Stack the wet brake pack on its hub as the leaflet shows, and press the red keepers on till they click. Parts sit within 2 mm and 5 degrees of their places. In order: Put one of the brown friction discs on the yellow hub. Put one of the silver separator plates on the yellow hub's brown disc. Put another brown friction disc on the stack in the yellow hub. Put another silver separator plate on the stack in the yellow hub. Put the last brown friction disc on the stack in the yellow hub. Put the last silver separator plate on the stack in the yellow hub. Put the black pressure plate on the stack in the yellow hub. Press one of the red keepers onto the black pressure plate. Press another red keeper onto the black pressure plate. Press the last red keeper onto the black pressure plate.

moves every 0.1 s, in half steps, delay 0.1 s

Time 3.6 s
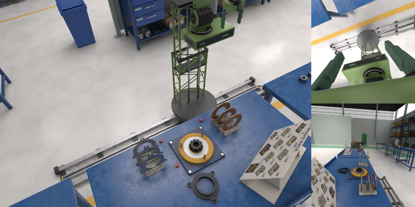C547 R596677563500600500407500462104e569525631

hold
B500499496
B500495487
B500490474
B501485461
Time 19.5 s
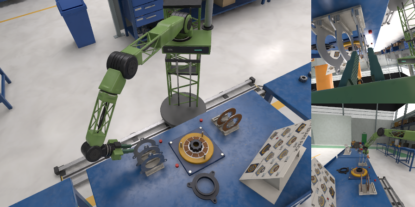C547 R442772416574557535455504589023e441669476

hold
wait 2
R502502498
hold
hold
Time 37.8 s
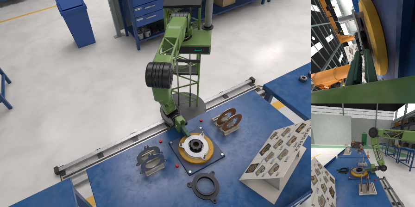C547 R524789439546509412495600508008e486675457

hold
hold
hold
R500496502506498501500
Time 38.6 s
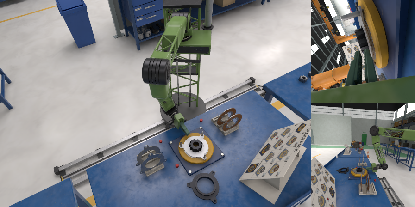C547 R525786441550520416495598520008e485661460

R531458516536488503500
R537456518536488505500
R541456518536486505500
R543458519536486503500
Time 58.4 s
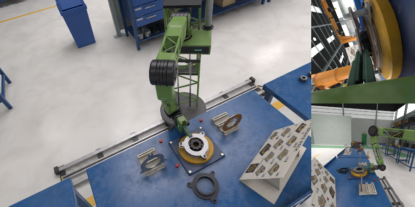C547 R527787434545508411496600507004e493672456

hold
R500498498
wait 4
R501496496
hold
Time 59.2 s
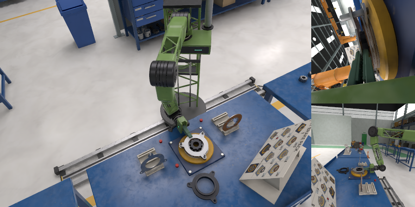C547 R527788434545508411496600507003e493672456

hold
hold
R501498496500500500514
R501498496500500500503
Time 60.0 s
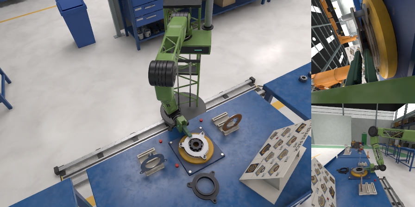C547 R526787437545509411496600508008e490672457

R484498527
R491498515
hold
hold
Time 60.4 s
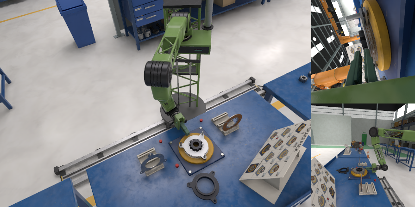C547 R524786440545509411496600507008e487673457

hold
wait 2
R500502502
hold
hold
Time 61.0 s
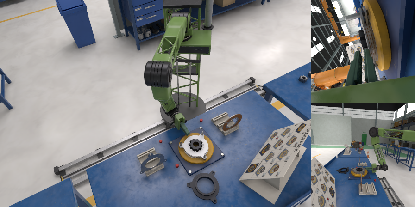C547 R524787440545508411496600507008e486673457

hold
R502496502506498499500
R505490505515494499500
R511480506522490500500
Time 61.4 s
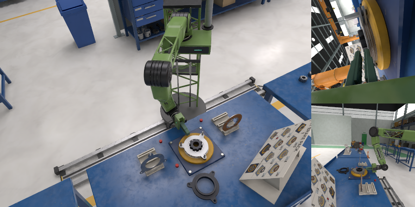C547 R524786441547513412496599512008e486669458

R517470505530488502515
R527464507535486501500
R533460509536486501500
R540460506536486501500
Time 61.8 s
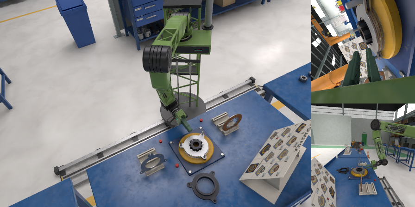C547 R529779442554532422494594535023e489647463

R546460507536484501500
R547462507536484501500
R547464507536486501500
R551468508536486501500
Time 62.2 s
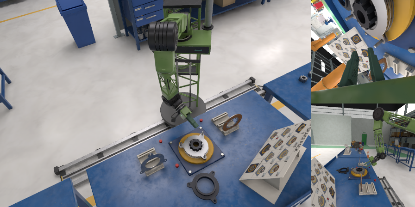C547 R540771444562551440489581557023e499624470

R552474506536484501500
R554478507536484501500
R553482509536484501500
R555484509536486501500
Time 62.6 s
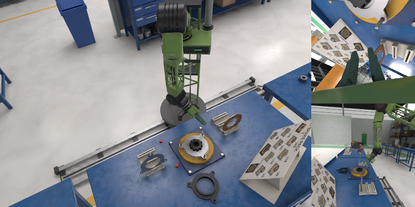C547 R551766446567564463481563575023e509610476

R551490508536486501500
R553496509535486501500
R551500510535486501500
R553504511536484501500
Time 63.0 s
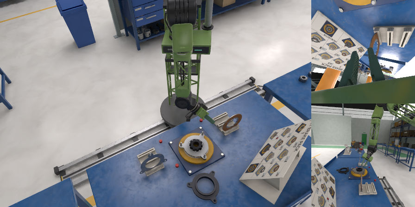C547 R562765447569571487472542586023e519606478

R551506512536484501500
R549512512536486501500
R544516513537486499500
R540520514535486499500
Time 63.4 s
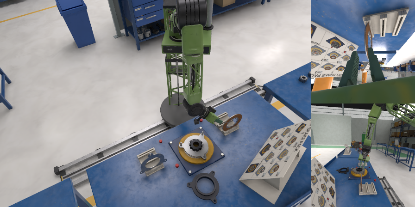C547 R573767450568571514462518591023e529611475

R534520515533488500500
R526516513524490501500
R515510509516494501500
R505504505508496500500
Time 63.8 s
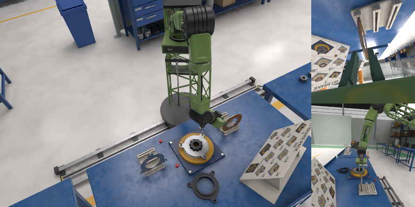C547 R578770452566568532456501590023e534619471

hold
R500500500
hold
R502502500
R513512507500502500500
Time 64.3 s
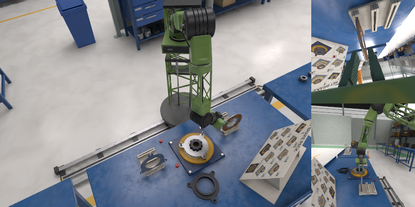C547 R578770453566567534455500589023e534619470

R524524511
R530530512
R526526513
R515516509
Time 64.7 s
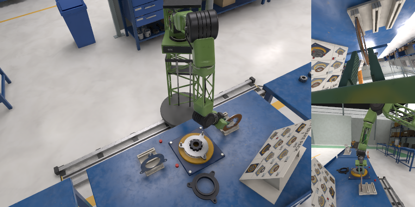C547 R584775455567567533455500589023e539623469

hold
hold
R500498500500500500477
hold
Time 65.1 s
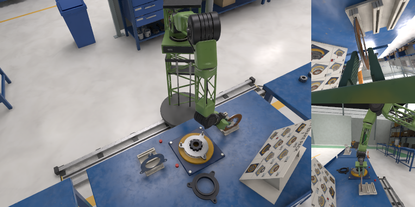C547 R585777456567567533456500590023e539624469

R500500500
hold
hold
hold
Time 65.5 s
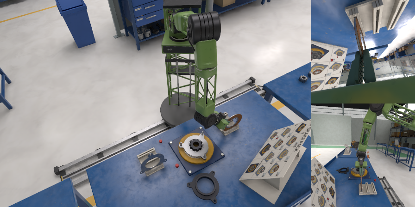C547 R585776456567567533456500590005e539624469

hold
hold
R500480500
R498458500498500500500
R488440498492502498500
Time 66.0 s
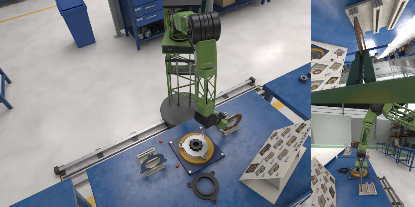C547 R585774455566567533456500590004e539620470

R475434491482506496500
R460440486475508495500
R450450486467510493500
R446464483464510495500
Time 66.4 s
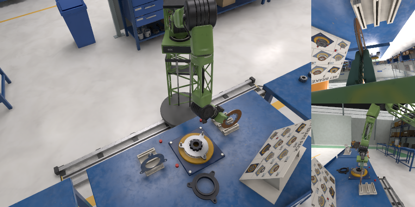C547 R578761453569570519460515590004e531606478

R447470481464510495500
R449478482462510495500
R446484483462512495500
R448490484462512495500
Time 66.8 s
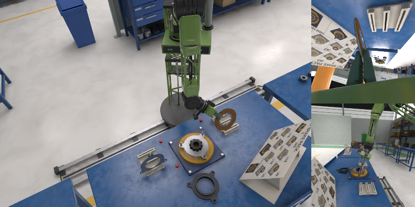C547 R567756449572569494468541585004e521600482

R448494484462510495500
R449502482464510495500
R449504482464512495500
R449508482462512495500
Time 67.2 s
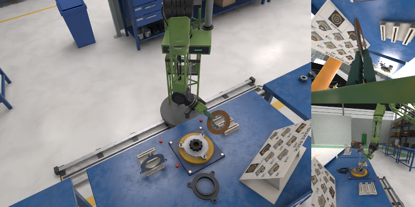C547 R556755446572562469476564573004e510602480

R451514480460510494500
R449522480462510495500
R451524480462512495500
R451528482462512495500
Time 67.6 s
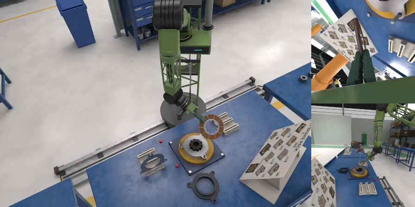C547 R545759441571548448484583554004e499615474

R451534480462510495500
R451540478462510495500
R451546478462512495500
R453554478462510495500
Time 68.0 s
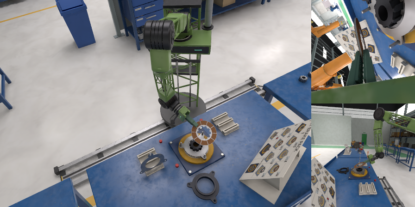C547 R534766437567529431490595530004e488637467

R457558479464510495500
R468554486474508497500
R483542493486504497500
R495522497494502499500
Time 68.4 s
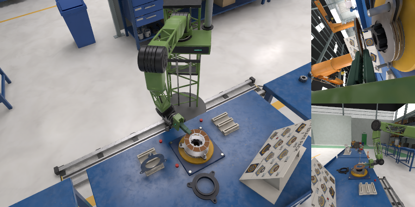C547 R526778433562511423494599510004e481659462

hold
hold
hold
R500506500496498497500
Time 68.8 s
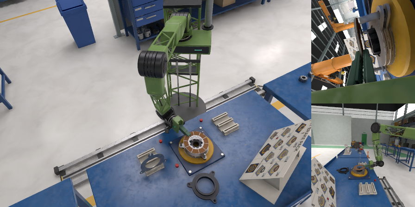C547 R526780433562510422494599508004e481660461

R502514500
R500520500496500499500
R500518500
R500518500
